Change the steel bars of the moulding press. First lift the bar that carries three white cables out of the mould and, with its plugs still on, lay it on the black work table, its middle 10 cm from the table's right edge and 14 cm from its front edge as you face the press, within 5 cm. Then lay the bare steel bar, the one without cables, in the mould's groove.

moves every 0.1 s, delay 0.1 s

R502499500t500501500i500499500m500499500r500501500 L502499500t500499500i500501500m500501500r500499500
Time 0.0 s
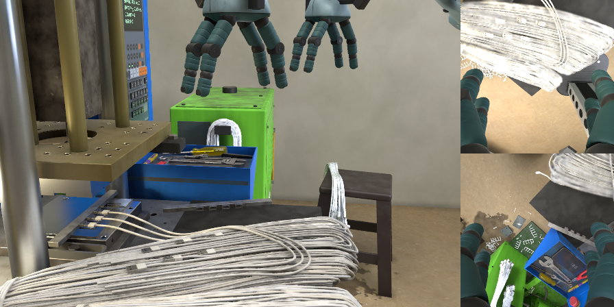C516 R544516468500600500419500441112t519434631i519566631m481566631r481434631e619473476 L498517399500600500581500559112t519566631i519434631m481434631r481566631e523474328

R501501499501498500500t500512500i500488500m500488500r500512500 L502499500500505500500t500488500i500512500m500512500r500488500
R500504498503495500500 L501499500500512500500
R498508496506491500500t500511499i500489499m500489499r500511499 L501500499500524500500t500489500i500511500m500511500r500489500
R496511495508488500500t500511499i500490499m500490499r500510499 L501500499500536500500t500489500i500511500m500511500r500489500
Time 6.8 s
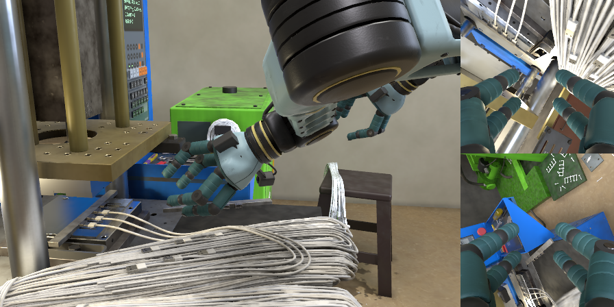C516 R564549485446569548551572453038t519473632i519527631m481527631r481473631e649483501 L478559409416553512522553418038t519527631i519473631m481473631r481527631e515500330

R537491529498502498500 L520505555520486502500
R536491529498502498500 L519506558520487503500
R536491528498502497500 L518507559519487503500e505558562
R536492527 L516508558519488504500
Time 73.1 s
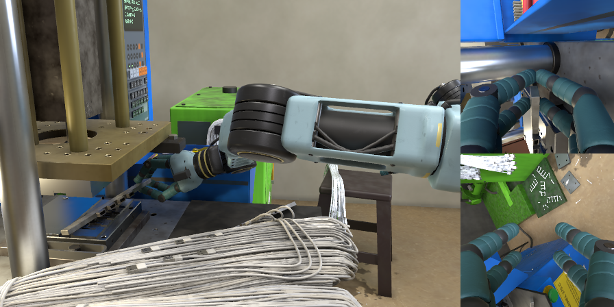C516 R590577506451574546554567449038t519473632i519527631m481527631r481473631e688517500 L451580474410536525535593492000t518505631i519492631m481486631r481507630e508531390

L488496490500489502500
L487496492500489501500
L486497493500489501500
L485498494500490501500
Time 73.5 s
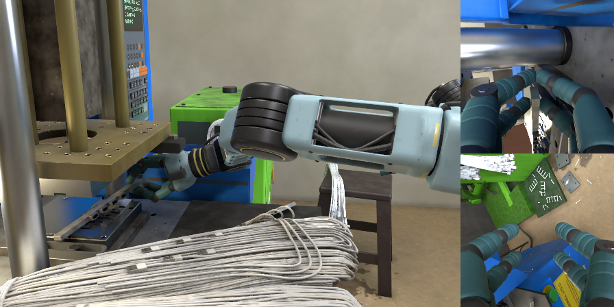C516 R590577506451574546554567449038t519473632i519527631m481527631r481473631e688517500 L447579472407534514534594497000t518505631i519492631m481486631r481507630e510530393

L484499494500490501500
L484498496500491501500
L484498496500493502500
L486496499500495503500
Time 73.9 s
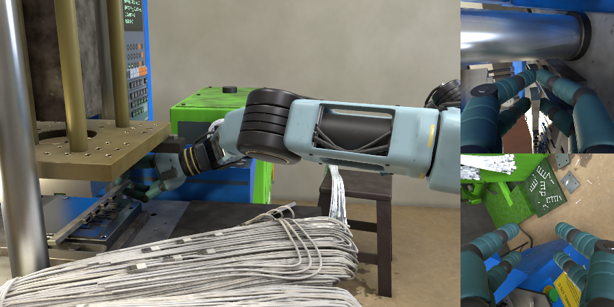C516 R590577506452574546554567449038t519473632i519527631m481527631r481473631e688517500 L441579470406533503534594500000t518505631i519492631m481486631r481507630e512533398

L488494499500498504500
L489493500500499505500
L490492501500500505500
L491494501500500505500
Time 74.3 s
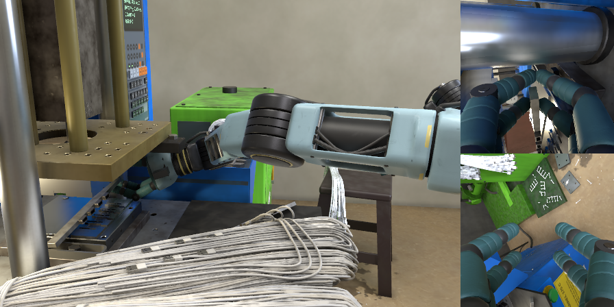C516 R590577506451574546554567449038t519473632i519527631m481527631r481473631e688517500 L436577470404529500529596502000t518505631i519492631m481486631r481507630e514535401

L493495501
hold
hold
L501498499
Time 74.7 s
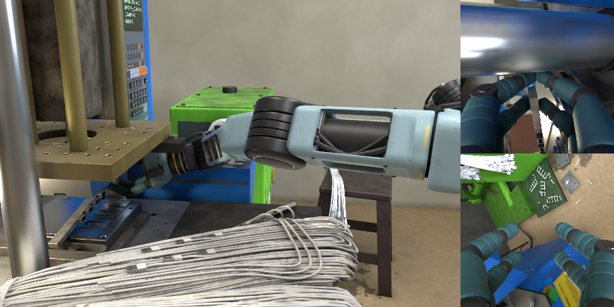C516 R590577506451574546554567449038t519473632i519527631m481527631r481473631e688517500 L433576471403526500526597502000t518505631i519492631m481486631r481507630e515537403

hold
hold
Lt500513500i500493500m500497500r500507499
Lm500496500r500509501
Lt500514500i500492500m500495500r500508500
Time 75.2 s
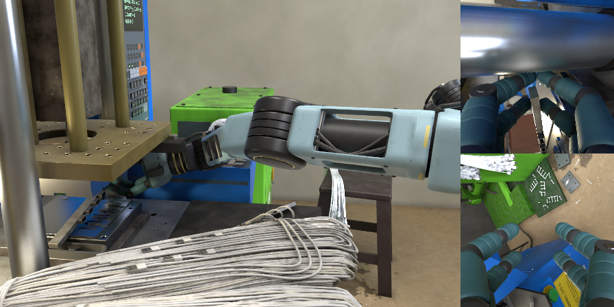C516 R590577506451574546554567449038t519473632i519527631m481527631r481473631e688517500 L433576471403526500526597502005t518511631i519490630m481485631r481511630e515536403

Lt500515500i500491500m500498500r500509500
Li500490500m500501500r500508499
Li500490500m500502500r500508499
Li500491500m500502500r500509499
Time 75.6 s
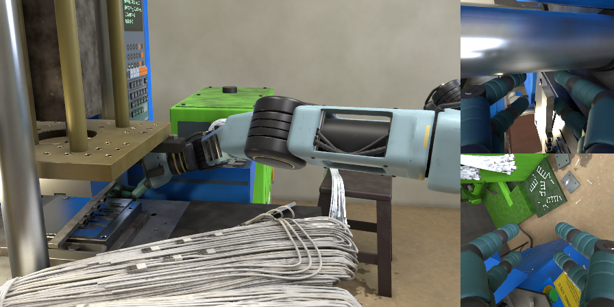C516 R590577506451574546554567449038t519473632i519527631m481527631r481473631e688517500 L433576471403526500526597502032t518527631i519479631m481483631r481525631e515536403

Lr500510499
Lr500512499
Lr500513499
Lr500514498
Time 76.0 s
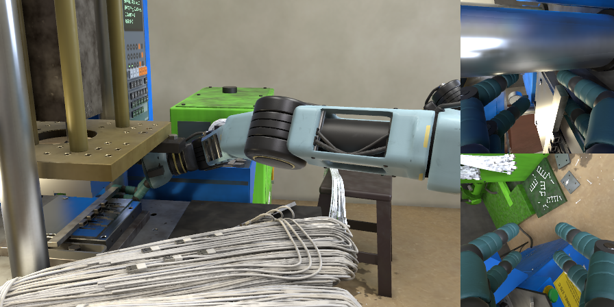C516 R590577506451574546554567449038t519473632i519527631m481527631r481473631e688517500 L433576471403526500526597502040t518529631i519472631m481484631r481539630e515536403

Lr500512498
Lr500509499
Lr500505500
L500502499r500501502
Lr500498502
L499501499r500495502
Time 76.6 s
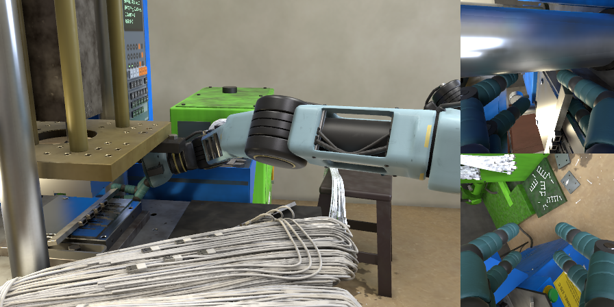C516 R590577506451574546554567449038t519473632i519527631m481527631r481473631e688517500 L433575471403526500526597501040t518529631i519472631m481484631r481543630e515536403

L498500500r500493501
L498498500r500493500
R501499499 L498497500r500494499
Lr500497498
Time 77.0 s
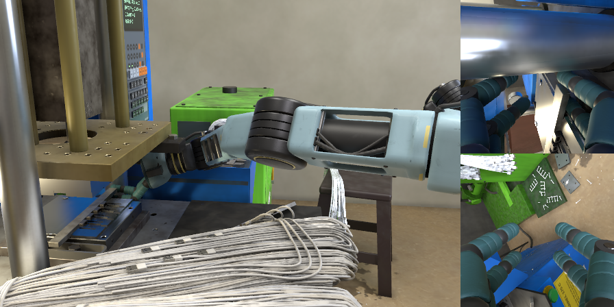C516 R590577506451574546554567449038t519473632i519527631m481527631r481473631e688517500 L433576471403526500526597501040t518529631i519472631m481484631r481539632e515537404

L499497499r500500497
Lr500503497
Lr500503498
Lr500502499
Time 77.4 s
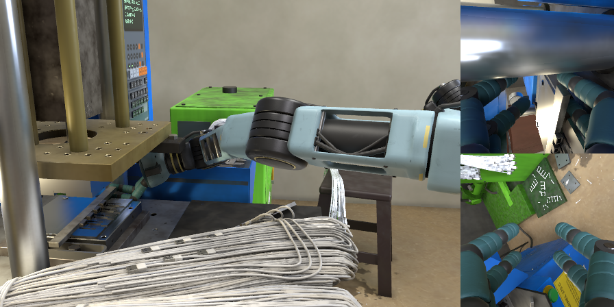C516 R590577506451574546554567449038t519473632i519527631m481527631r481473631e688517500 L432575471403526500526597502041t518529631i519472631m481484631r481540629e515537404

Lr500499501
Lr500496503
Lr500494503
Lr500494503
L502499499r500492502
